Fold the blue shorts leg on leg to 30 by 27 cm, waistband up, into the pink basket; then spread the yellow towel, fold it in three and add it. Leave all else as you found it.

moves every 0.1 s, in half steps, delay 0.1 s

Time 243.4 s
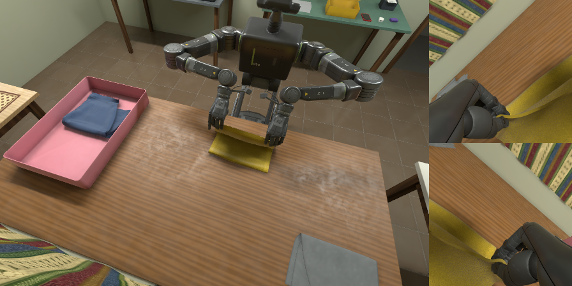C556 R513690405496599490468489406000t516539624i522550626m505549626r488546622l472586610e458646480 L566690384496599490541511591000t514457625i522448626m502451625r487453622l473451609e658637416

hold
hold
hold
hold
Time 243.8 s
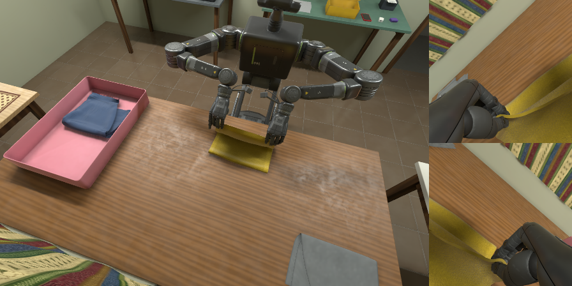C556 R513691405496599490468490406000t516539624i522550626m505549626r488546622l472586610e458647480 L566691383496599491541510591000t514457625i522448626m502451625r487453622l473451609e658637416

hold
hold
hold
R498500496504500498500 L498502496504500498500
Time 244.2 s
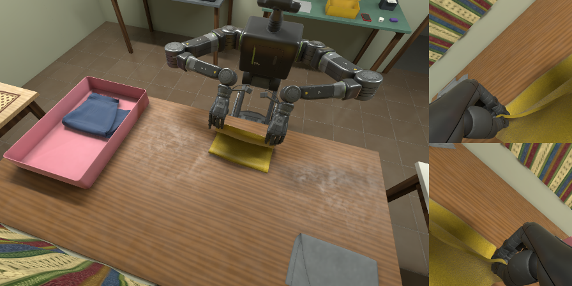C556 R513690405496599490468489406000t516539624i522550626m505549626r488546622l472586610e458647480 L567690383496599490541510591000t514457625i522448626m502451625r487453622l473451609e658637416

R498504490511500496500 L496504492511500496500
R496508486515500494500 L497508488515500494500
R497510485518500494500 L497508485516500493500
R495510483519500492500t506541475 L495510483519500492500
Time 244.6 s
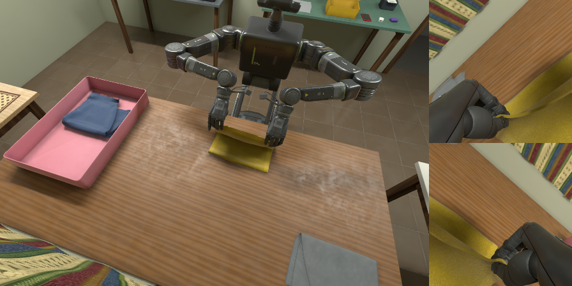C556 R513692403499600497468497405000t516540624i522550626m505549626r488546622l472586610e459647478 L566692382499600497541503591000t514457625i522448626m502451625r487453622l473451609e655637415

R495512481519500492500 L492512481521500493500
R493514479520500491500 L492516481522500492500
R492518478523498490500 L493518479523500490500
R490518477526500490500 L493518477524500489500
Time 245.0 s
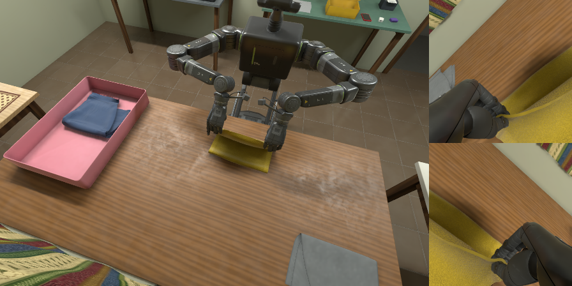C556 R512695400505599511469512406000t516540624i522550626m505549626r488546622l472586610e462648474 L565695378504599512541487590000t514457624i522448626m502451625r487453622l473451609e649638414

R492520478526500490500 L493520477524500489500
R493522477526500490500 L493522477526500490500
R492524478525500492500 L493524477526500490500
R492524478525500492500 L492524478526500490500
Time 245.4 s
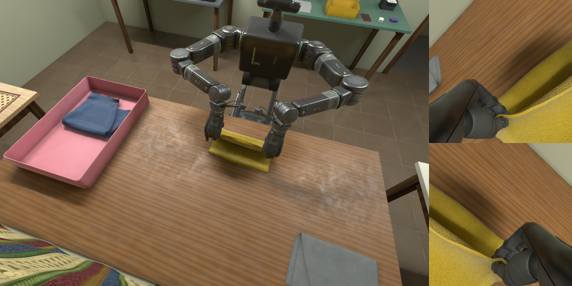C556 R510699395511595529471531410000t516540624i522550626m505549626r488546622l472586610e468650469 L564699374511595529539469587000t514457624i522448626m502451625r487453622l473451609e640641412

R492524481523500490500 L492524481523500490500
R492524481523500490500 L494524482523498490500
R493524484522500492500 L494524482520500491500
R493522484521500493500 L493522484519500492500
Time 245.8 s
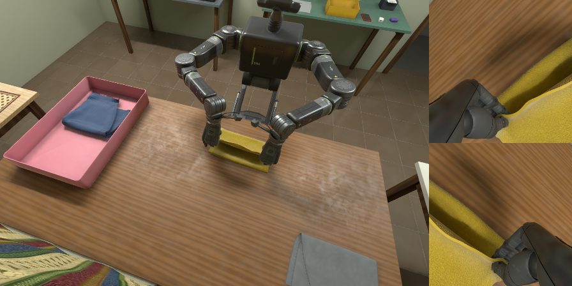C556 R509704392517588544473547416000t516540623i522550626m505549626r488546622l472586610e475652463 L562704370517588544536453580000t514457624i522448626m502451625r487453622l473451609e629645411

R494522485518500494500 L496520486516500493500
R494518488515500494500 L496518489515500494500
R496516492511500496500 L498516493512500494500
R498508496507500498500 L498508496508500496500
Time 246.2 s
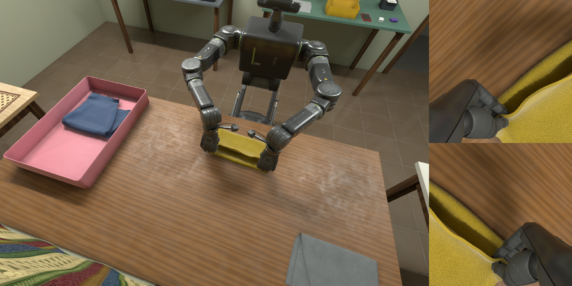C556 R508708389521581554476558422000t516541623i522551626m505549626r488546622l472586610e482654458 L561708367521581554534442574000t514457624i522448626m502451625r487453622l473451609e618649412

hold
hold
hold
R500498503500500500500
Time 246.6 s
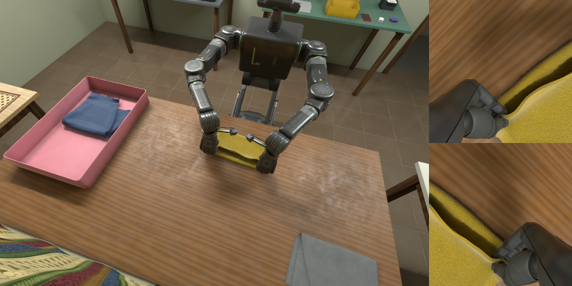C556 R508709388522580556476560424000t516541623i522551626m505549626r488546622l472586610e483655457 L561709367522580556533440572000t514457624i522448626m502451625r487453622l473451609e616650412

R500498503
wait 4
Rt504533481i497479489m500490493r499504500 Lt506464479i497522489m503508495r500497500l499497501
R502496501t501512494i499497498m499504498r498512501l500495501 Lt503488493i498505497m502496499r500492500l498489501
Rt500489500i499514499m500520501r499521501l501488500 Lt501513499i499487500m501486500r499482500l500482501
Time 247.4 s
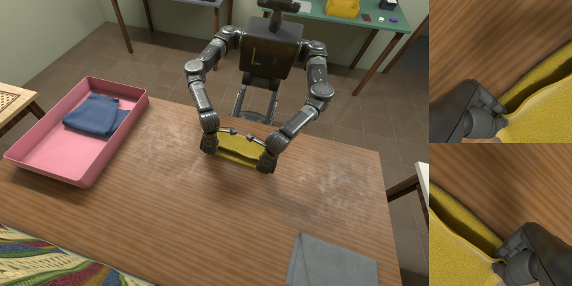C556 R508709389522580556476560424000t515541623i522552626m503550625r487550622l472585610e483655457 L561709367522580556533440573000t514456624i522447626m503449625r487450622l472448610e616650412

Rt500483501i499518500m501516500r499518500l502485499 Lt501520500i499483499m501482500r500480501l500483500
Rt500479502i499518499m502518500r500509500l501491498 Lt501523501i499483498m501482500r501487500l501490499
Rt500488501i500510499m501507499r501505499 Lt500513501i500491499m501490500r501493500l501493499
Rt500496501i500502500m500503500r501503500l499501499 Lt500504500i500498500m500497500
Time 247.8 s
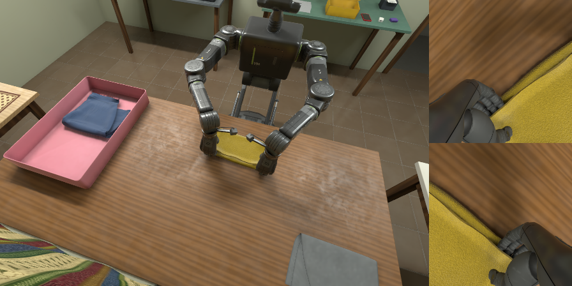C556 R508709388522580556476560424033t515523624i521571625m504570625r487567622l473571610e483655457 L561709367522580556533440573033t515477624i521429625m504429625r488432622l472431609e616650412

Rt500501500i500498500 Lt500499501m500501501
R500498500r500502500 L502496501t500498500
Rt500501500 L500496500
R498496499 L498496499t500499500m500501500
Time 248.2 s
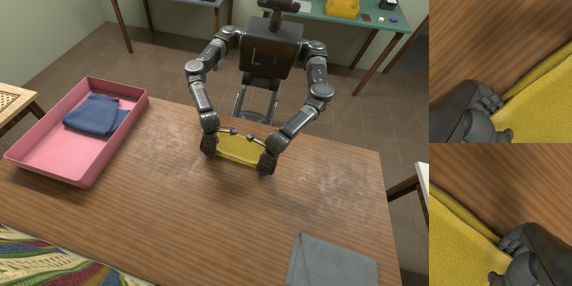C556 R507709388522580556476560424031t515524624i521569625m504570625r487570622l472572609e483655457 L561709367522580556533440573031t515476624i521430625m504430626r487430622l473428609e615650412

R498494499 L498496499
R500494497 L500494497
R500494497 L500494497
R499494494 L498492496
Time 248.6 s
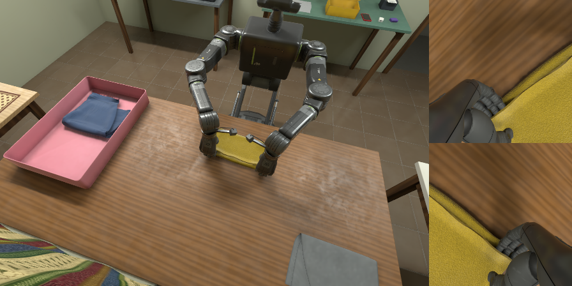C556 R507709387522580556476560424031t515524624i521569625m504570625r487570622l472572609e484654456 L561709366522580556533440572030t515476624i521430625m504431626r487430622l473428609e613650413

R498492493 L498492496
R498492493 L498492493
R498492493 L498492493
R496492492 L496492492499500502500
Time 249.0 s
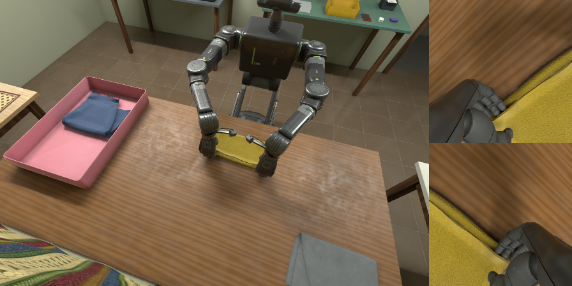C556 R507708385522580556476560424031t515524624i521569625m504570625r487570622l472572609e487654455 L560708364522580556533440572030t515476624i521430625m504431626r487430622l473428609e609650414

R496490489496500502500 L498492490496500502500
R494490488493500502500 L497492488493500502500
R494490485492500504500 L496490486493500502500
R494488485493500502500 L494488488493500502500
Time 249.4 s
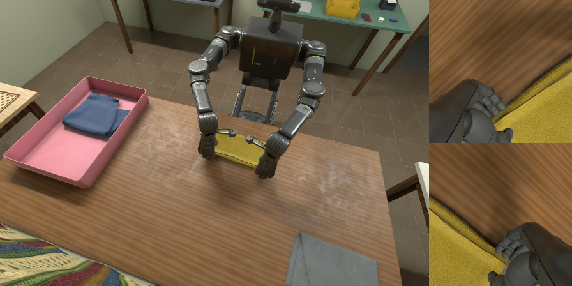C556 R505706382521582553475557422031t515524624i521569625m504570625r487570622l472572609e488653454 L559706361521582554534443574030t515476624i521430625m504431626r487430622l473428609e606649415

R496488486493500502500 L495488491493500502500
R496484492491500505500e499486502 L498484490489500504500
R498480496487500507500e482484509 L499480494485500506500
R498474499484500507500 L501474498482500506500
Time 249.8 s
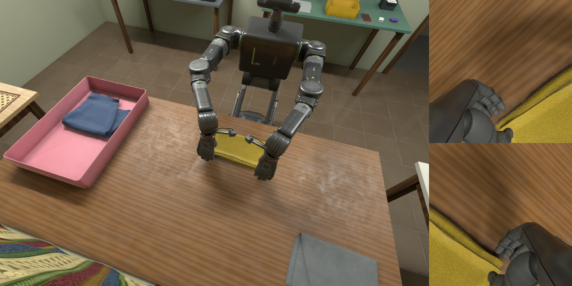C556 R504704380518586548474551418031t515524624i521569625m504570625r487570622l472572609e487650454 L557704358519586548535448578030t515476624i521430625m504431626r487430622l473428609e608647414

R500472500482500506500 L503470503484500507500e557474487
R500466500482500506500 L500466503482500509500
R500462503482500506500 L502462504482500509500
R502470504486500504500 L502470504488500506500
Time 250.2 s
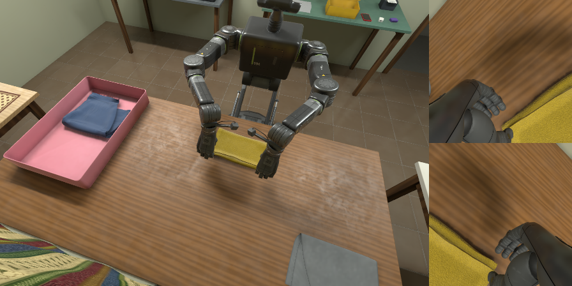C556 R504699379514591538472540413031t515524624i521569625m504570625r487570622l472572609e481647458 L557699357514592538538460583030t515476624i521430625m504431626r487430622l473428609e620642412

L502482504493500502500
hold
hold
R502498501 L502498501
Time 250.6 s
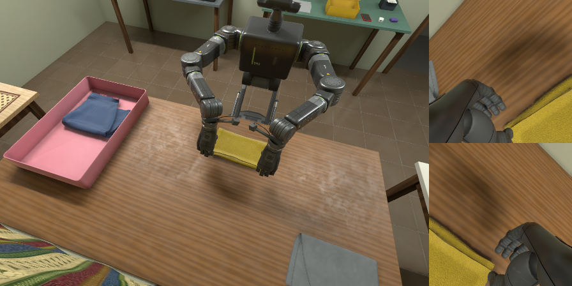C556 R504697379514593535471537412031t515524624i521569625m504570625r487570622l472572609e479647459 L557697357514593535538463585030t515476624i521430625m504431626r487430622l473428609e622641412

R503496505499500502500t500496500i500504500m500504500r500504500l500504500 L503496505499500502500t500504500i500497500m500496500r500496500l500496500
R509494520493500502500 L509494520493500502500
R516492538488500506500 L516492538486500504500i500497500
R523492557481502508500t500499500 L523492554482500506500
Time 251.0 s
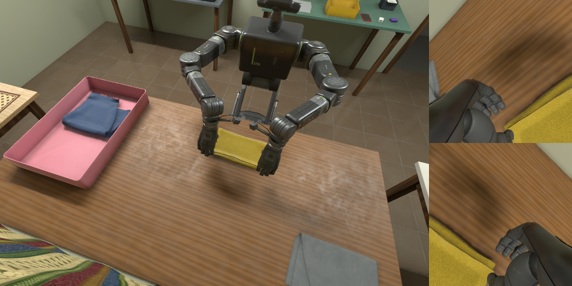C556 R505697381512594533471535411037t515521624i521573625m504573625r487574622l472575609e478647460 L558696359513594532538465586036t515479625i521428625m504427626r487427622l473425609e624640412

R527492565478502508500e444494550 L526494564480500509500
R531494571475502508500e448492548 L528494571477500510500
R534496573474500510500 L527496575474500510500e581480514
R536500577473500512500 L530500578473500512500e574484516
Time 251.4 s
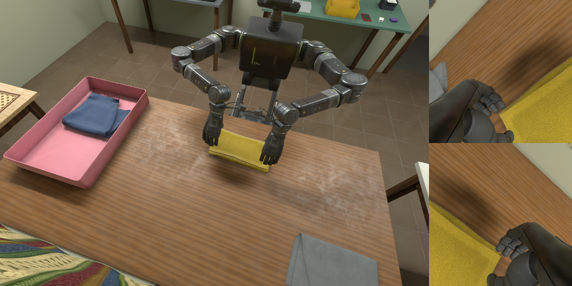C556 R510696394506599515468516407038t515520624i521573625m504573625r487574622l472576609e465645472 L563696373507599515540483590038t515479624i521427625m504427626r487426622l473424609e645636413

R534500579473502512500 L530502581473500512500
R536510577474502510500 L529512579473500512500
R535520572474502510500 L528520574474500510500
R530528565477502510500 L524528566477500510500
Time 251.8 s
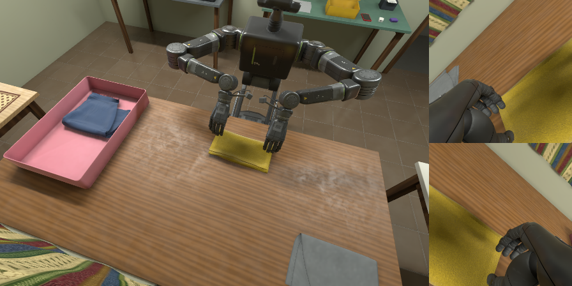C556 R516697406499600499466499406038t515520624i521573625m504573625r487574622l472576609e460646477 L568697385500600498540502591038t515479624i521427625m504427626r487426622l473424609e655635416

R526530560478502508500 L522530559480500509500
R521528550482500506500 L520530549482500509500
R517524539485500506500 L514524540485502506500e513520503
R511514522 L508512522
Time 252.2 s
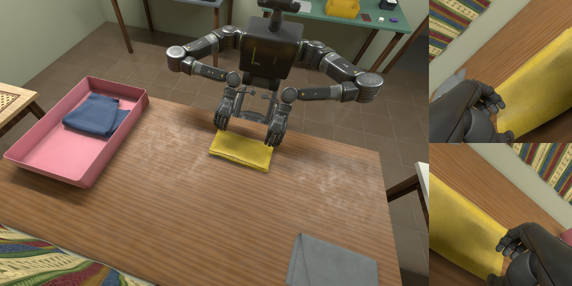C556 R520703417494599484466483407038t515520624i521573625m504573625r487574622l472576609e459651479 L572703395493599485540517590038t515479624i521427625m504427626r487426622l473424609e662641417

L502502510497500500500
hold
hold
hold
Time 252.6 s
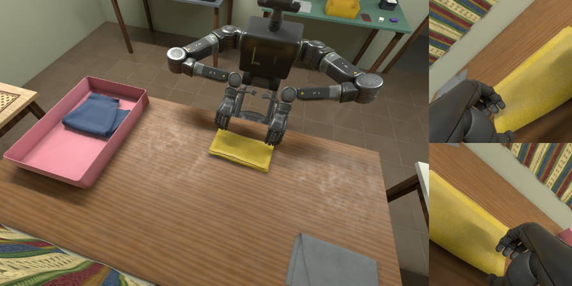C556 R521704418493598482466481408038t515520624i521573625m504573625r487574622l472576609e459653478 L572704397493598482540519590038t515479624i521427625m504427626r487426622l473424609e663642417

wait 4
R497502500 L498502499501500498500
R495508496503500500500 L497508495503500500500
R492516494504500498500 L498514490504500498500
R492520491505500497500 L499518489504500498500
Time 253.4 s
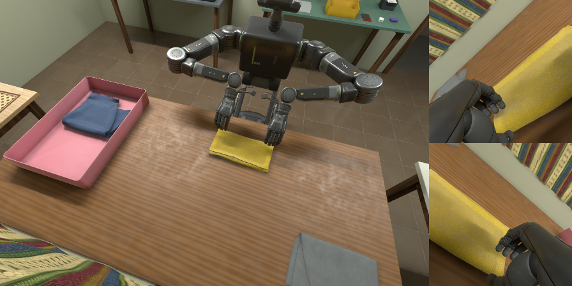C556 R521705418493598483466482408038t515520624i521573625m504573625r487574622l472576609e459654479 L572705396493598484540518590038t515479624i521427625m504427626r487426622l473424609e662642417

R493522492505500497500e499502502 L498522490505500497500
R495522493506500499500 L498524493504500498500
R497520495503500500500 L498522496503500500500
R500522497 L500522497
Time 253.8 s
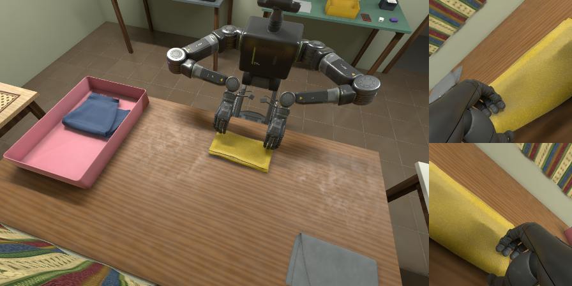C556 R519710416494599487466486407038t515520624i521573625m504573625r487574622l472576609e459655479 L572710394495599487540514590038t515479624i521427625m504427626r487426622l473424609e661645416

R500520500 L500518497
R500516500 L500516500
hold
hold
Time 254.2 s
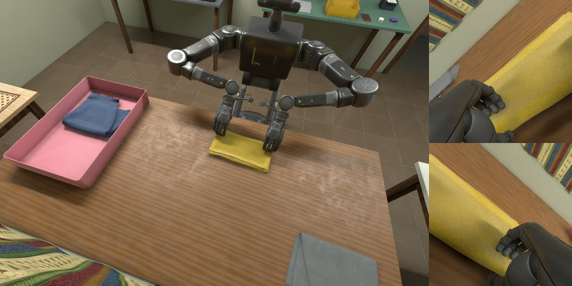C556 R519713415495599487466486407038t515520624i521573625m504573625r487574622l472576609e459656479 L571713393494599487540514590038t515480624i521427625m504427625r487426622l473424609e660646416

hold
R500502500496500502500t500505500i500496500m500495500r500495500l500494500 L500502500496500502500t500494500i500504500m500505500r500506499l500505500
R498502499493500502500 L498502499492500504500
R498500499492500504500t500505500i500496500r500495500l501494500 L498502499492500504500t500494500i500504500m500505500r500506500l500505500
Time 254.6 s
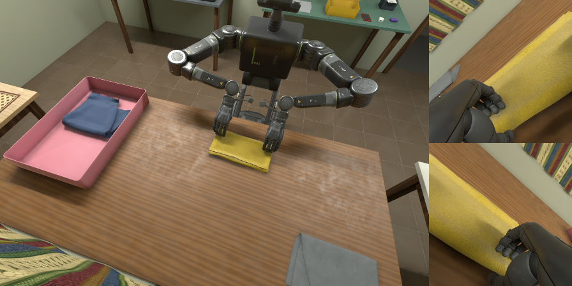C556 R519714415494599484466483407032t515524624i521571625m504570625r487571622l472571609e459657479 L571714393493599484540517590032t515477625i521429625m504430625r487430621l472428609e661648416

R498500499493500502500t500504500i500496500m500495500r500495500l501494500 L498500499493500502500t500494500i500505500m500505500r500505500l500505500
R498500499493500502500t500504500i500496500m500495500r500495500 L498500499493500502500m500505500r500505500l500505500
R498500499493500502500t500504500i500496500m500495500r500495500l500495500 L498500499493500502500t500494500i500505500m500506500r500505500l500505500e498500499
R500500500492500504500t500504500i500496500m500495500r500494500l500496500 L500502500493500502500t500493500i500505500m500506500r500505500l500505500
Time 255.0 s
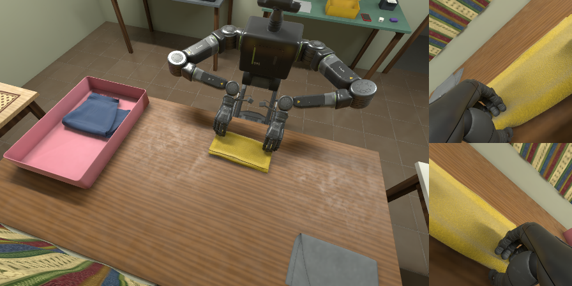C556 R519714414492598480466478408023t515528624i521566625m504566625r487565622l473565609e459658479 L571714392492597479540522589025t516473625i521433626m504434626r487436622l472434609e660649416

R500500500492500504500t500504500i500496500m500495500r500494500l500496500 L501500498492500504500i500506500m500506500r500505500l500505500
R500500500492500504500t500504500i500496500m500495500r500494500l500496500 L501502498489500504500t499492499i500506500m500507499r500506500l500505500
R500500500489500504500t499505500i500495500m500494500r500494500l500496500 L501502498489500504500t499491499i500507500m500507499r500506500l500505500
R498502499487500507500t499506500i500495500m500494500r500494500l500496500 L501504498486500504500t499496499i500507499m500507499r500506500l500505500
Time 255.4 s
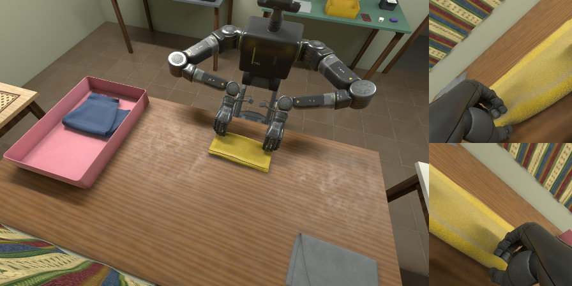C556 R518714413490596474467472410016t516531625i521562625m504561626r487558622l472560609e460660479 L570713392489596473539529587016t516470626i521438626m504439626r487442622l472440609e661650416

R498502499484500507500t499506500i500495500m500494500r500494500l500496500 L501504498485500506500i500508499m500502499r500506499l500505500
R498502499485500506500t499507499i500494500m500493499r500494499l500496500 L500504500485500506500i500508499r500506499l500505500
R498502499488500506500t499508499i500494500m500492499r500494499l500496500e503506497 L501504498488498506500i500507499r500506499l500506500
Rt499503499i500493499m501492498r500494500l500495500 Li500508499r500506500l501506500
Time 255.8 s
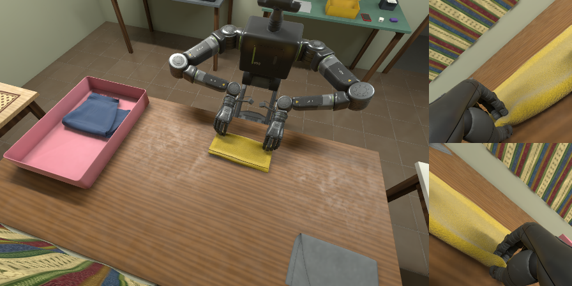C556 R518713413486592464469462413009t516534625i521558626m503556627r487551622l472555609e460662478 L570713391485592464538539584014t516471625i521443626m504439626r487448622l472446609e661653416

Ri500491499m501497499l500495500 Lt500487497i500507498m501503499r500501500l501500500
Ri500491499l500495500 Lt502470489i499516494m501508497
Rt499514496i499493497m500495497 Lt505455477i498523488m501513494r501500499l500498500
Rt502532487i498485492m500490495 Lt505454474i497526486m500514494
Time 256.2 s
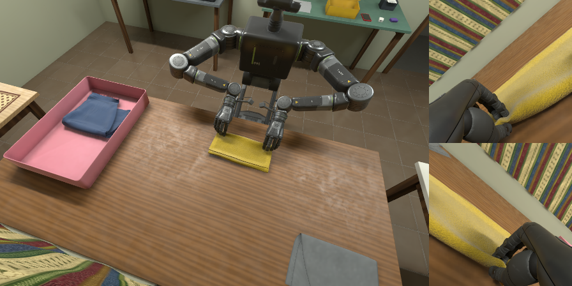C556 R518713412485592463469460414007t517532625i521554627m504554626r487547622l472550609e460661478 L570713391485592463537540584007t517465624i522444626m504441625r487449622l473447609e661654416

Rt504546476i498477488m501486493 Ll500501500
Rt505545473i499475487m501485493 Li497528486
Lt504458475m502514494r500502500l500502500
Li497529486
